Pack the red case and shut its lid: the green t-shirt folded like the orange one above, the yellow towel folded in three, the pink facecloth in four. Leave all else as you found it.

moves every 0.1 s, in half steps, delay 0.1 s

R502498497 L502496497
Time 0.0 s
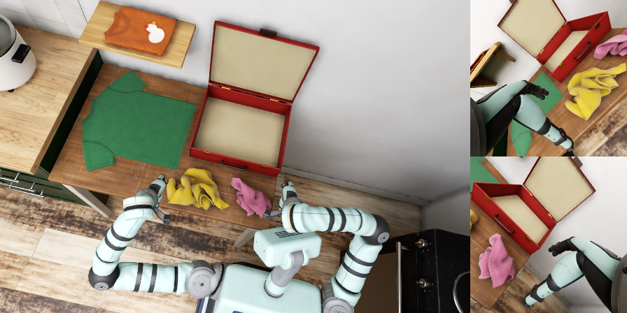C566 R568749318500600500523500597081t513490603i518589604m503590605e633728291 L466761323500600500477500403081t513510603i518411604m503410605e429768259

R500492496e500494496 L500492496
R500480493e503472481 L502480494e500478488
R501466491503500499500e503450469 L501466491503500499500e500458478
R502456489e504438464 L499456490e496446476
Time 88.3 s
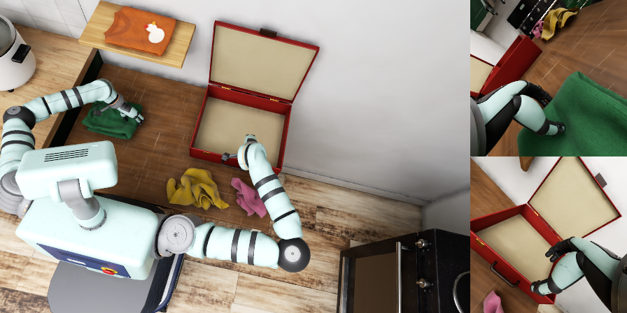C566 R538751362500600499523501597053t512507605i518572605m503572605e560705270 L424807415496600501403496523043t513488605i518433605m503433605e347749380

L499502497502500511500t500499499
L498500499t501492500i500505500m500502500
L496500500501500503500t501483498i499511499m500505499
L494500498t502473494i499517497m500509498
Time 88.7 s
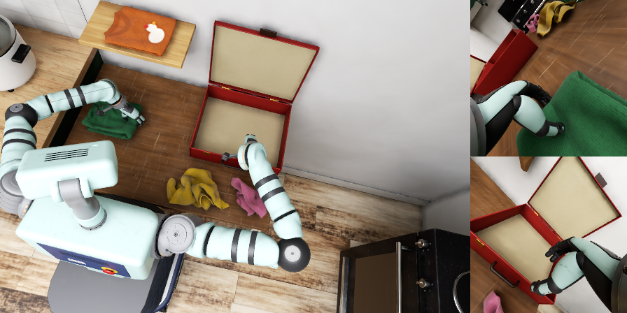C566 R538751363500600499523501597053t512507605i518572605m503572605e560705270 L424808415490599502403490523042t512488604i518434605m503433605e348747381

L494502498t503469490i499519495m500511497
L496502500501500503500t503476492i500514496m500510498
L496500500t501490497i500507498
L496500500t500498500i500503500m500503501
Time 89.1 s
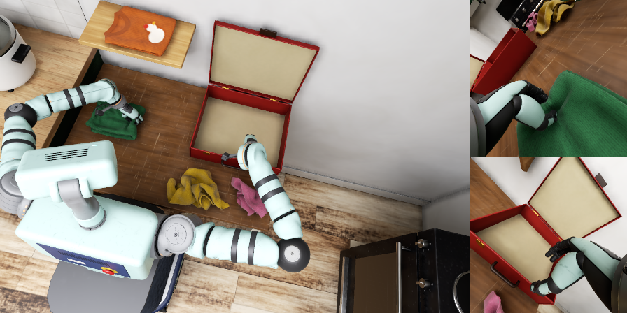C566 R538751362500600499523501597053t512507605i518572605m503572605e560705270 L423808416488599503403488523007t514465600i517449602m503443603e348747381

L494502498t500500501i500502500
L493502500501500503500t500503502i500501501m500501501
L493502500m500502501
L493502500501500503500t499504502
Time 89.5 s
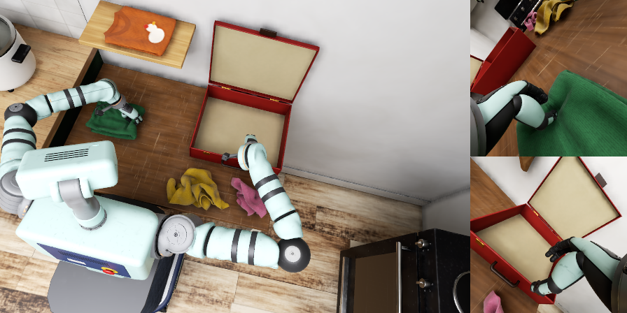C566 R538751362500600499523501597053t512507605i518572605m503572605e560705270 L423808416487599503404487523008t514466601i517447604m503445604e348747381

L492502502t500501501i500503500m500503500
L492502502t500495499i500507498m500505499
L491502499501500503500t501490497i500510497m500506498
L491504499t502482492i499515494m501509497
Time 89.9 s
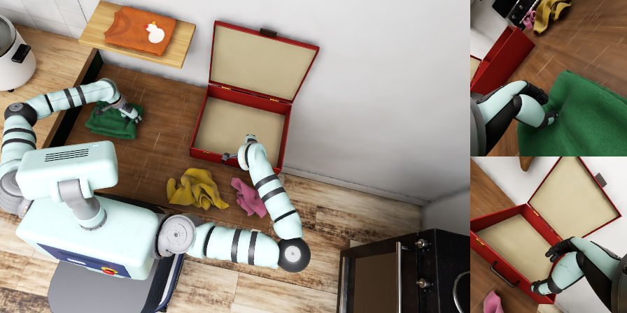C566 R538751362500600499523501597053t512507605i518572605m503572605e560705270 L422808416486599503404486523007t514467602i517448604m503446605e348746381

L493504500t502481491i499516494m501509497
L493502500501500503500t502480490i499516493m501509496
L491504499i500517493
L491504499501498503500t502480490m500509497
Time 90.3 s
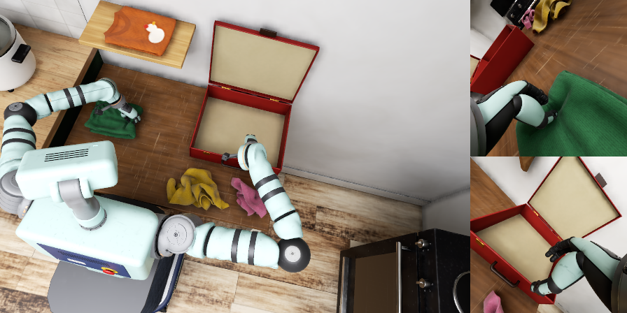C566 R538751362500600499523501597053t512507605i518572605m503572605e560705270 L421808416484599504404483523003t514465602i516450604m504449604e348746382

L492502502m500509497
L492504502501500503500t503479490i500518493
L493504500m500509496
L494502498t503478489i501518492
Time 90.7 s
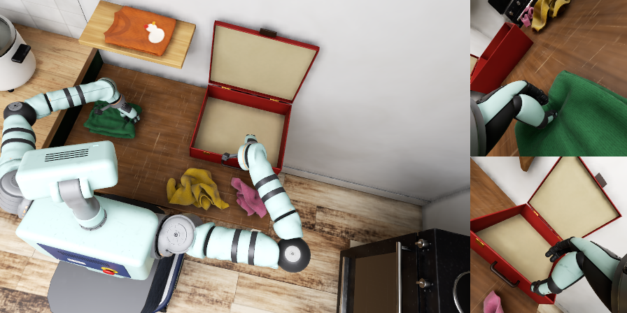C566 R538751362500600499523501597053t512507605i518572605m503572605e560705270 L420808416482598504404482523003t513465602i515450604m504449605e348745382

Lt503478489i503519492m500510496
L496504500
hold
hold
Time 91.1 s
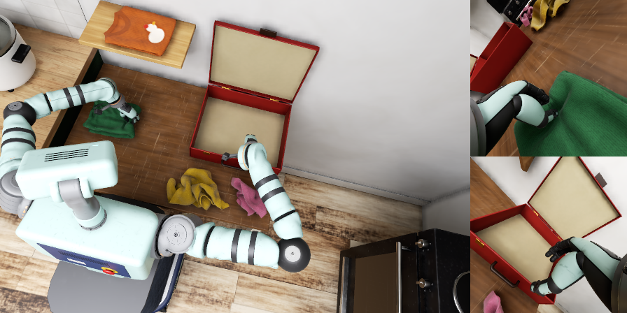C566 R538751363500600499523501597053t512507605i518572605m503572605e560705270 L420808417482598504404482523002t515465602i519450605m503451604e348745382

Lt501477488
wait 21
L495482497
L492468497499500497500
L492460497498500496500m501509496
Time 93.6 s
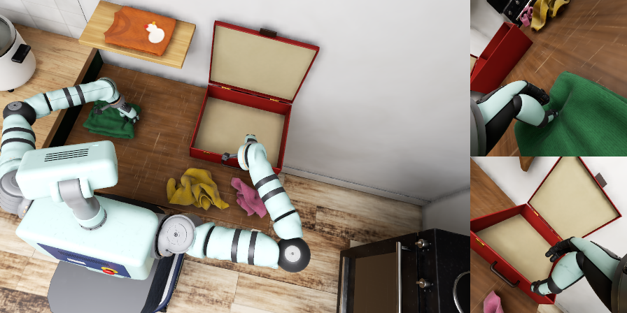C566 R538751363500600499523501597053t512507605i518572605m503572605e560705270 L420806416482598504404482523002t515465602i519450605m503451604e347744381

L492456497498500496500i497519491
L493454496t501477488m501509496
L490454496499500497500
L490456496499500497500
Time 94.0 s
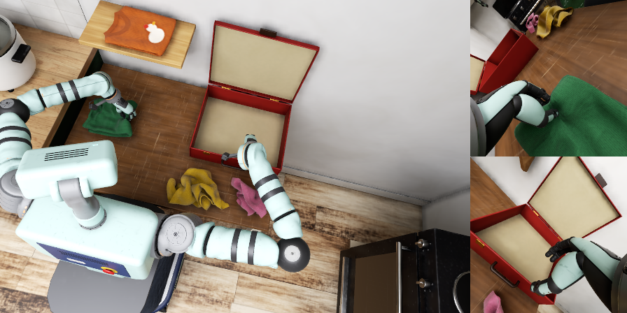C566 R538751363500600499523501597053t512507605i518572605m503572605e559705270 L418797416485599503404484523002t516465602i521451605m504451605e344739381

L488458497498500496500
L485458498499500494500
L483458496i495518492
L482458495498500496500
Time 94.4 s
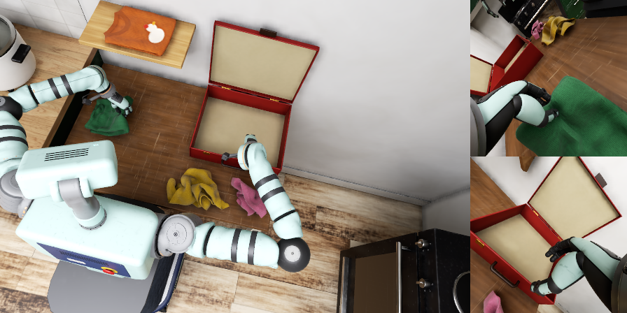C566 R538751363500600499523501597053t512507605i518572605m503572605e559705270 L416789416487599503404487523002t516465602i522451605m504451605e341736380

L482458495498500496500
L482458495499500497500i500520491m500509496
L484458495500500496500
L488458492499500494500
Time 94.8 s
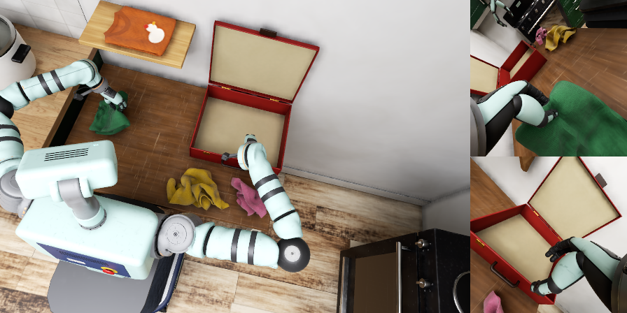C566 R538751363500600499523501597053t512507605i518572605m503572605e560705270 L412779415490600502403490523001t515465602i516450605m504452605e336731378

L492458490498500496500t501476488
L495456492498500496500
L497456493499500494500
L496456491m501509496
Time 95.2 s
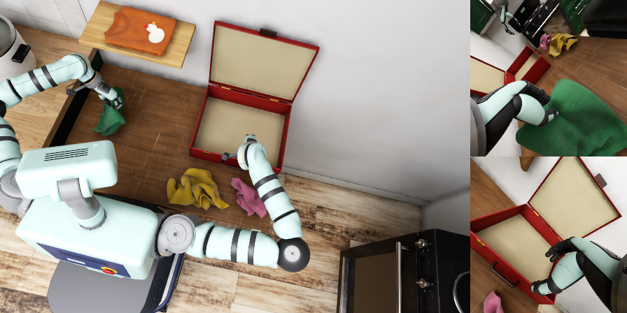C566 R538751363500600499523501597053t512507605i518572605m503572605e560705270 L411771414494600501403493523001t516465603i519450605m503452605e334728377

L496456491498500496500i497521491
L496456491499500494500t500476487
L496456491499500494500i497521490m500510495
L496456491499500494500t500475486e496476495
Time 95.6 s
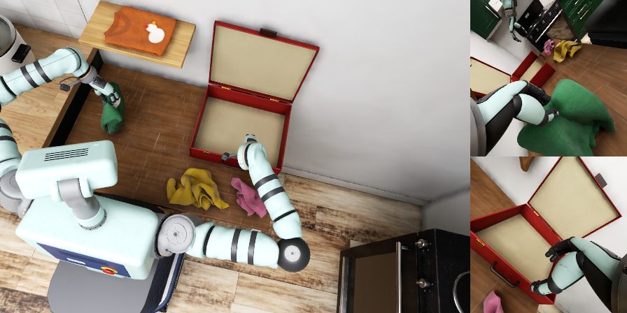C566 R538751363500600499523501597053t512507605i518572605m503572605e559705270 L410761412498600501403498523001t517465603i520451606m505452605e332723375

L496458491e498478496
L497474493499500497500i497521490
hold
hold
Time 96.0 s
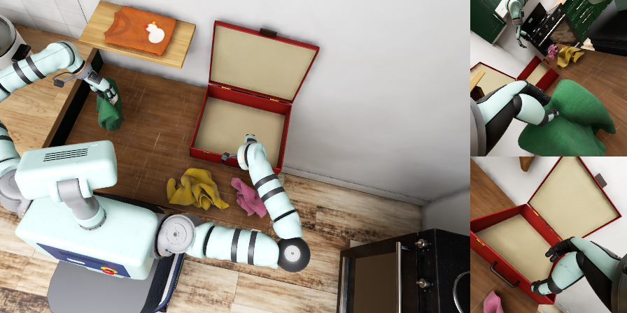C566 R538751362500600499523501597053t512507605i518572605m503572605e560704270 L410754411500600500403500523001t516465603i519451606m504453605e331720374

hold
L499496497
hold
hold
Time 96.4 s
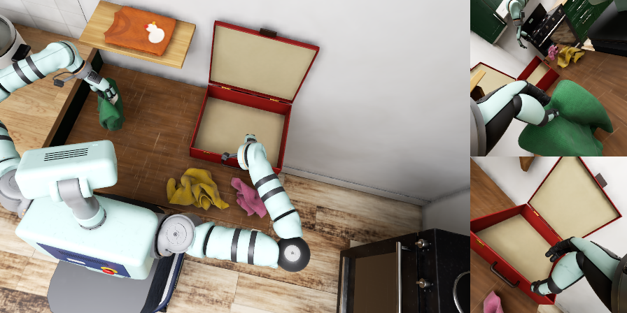C566 R538751363500600499523501597053t512507605i518572605m503572605e559704270 L410754411500600500403500523001t516465603i519451606m504453605e331720374

hold
hold
hold
hold
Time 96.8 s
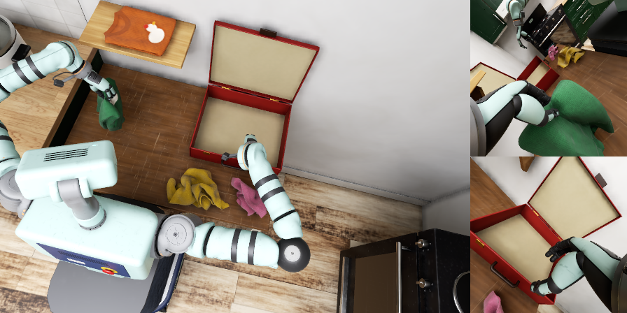C566 R538751363500600499523501597053t512507605i518572605m503572605e559704270 L410754411500600500403500523001t516465603i519451606m504453605e331720374

hold
hold
hold
hold
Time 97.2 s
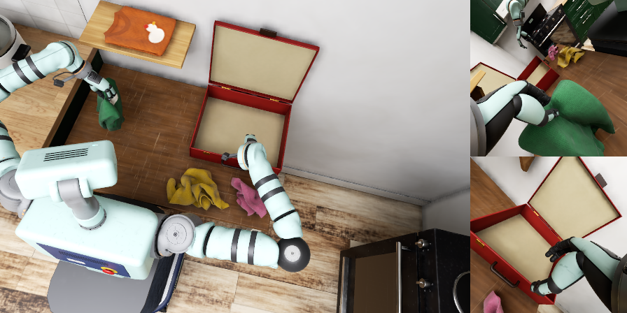C566 R538751363500600499523501597053t512507605i518572605m503572605e559704270 L410754411500600500403500523001t516465603i519451606m504453605e331720374

hold
hold
hold
L508484495500492500500
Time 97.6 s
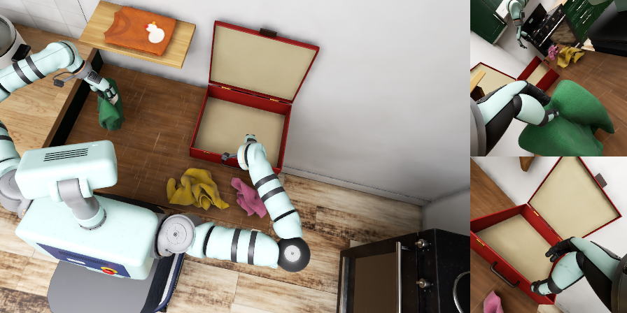C566 R538751363500600499523501597053t512507605i518572605m503572605e559704270 L410754411500600500403500523001t516465603i519451606m504453605e331720374

L517472492500482500500
L521470492500478500500
L521468492500478500500
L520470491500478500500
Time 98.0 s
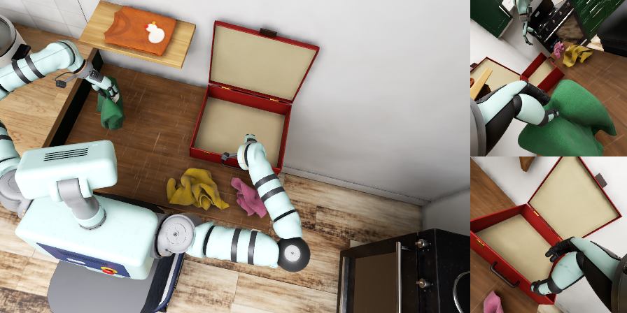C566 R538751363500600499523501597053t512507605i518572605m503572605e559704270 L414749410500600499401500510001t516465603i519451606m504453605e332717375

L519470493500478500500
L520472494500478500500
L520474494501478498500
L520476491501480498500
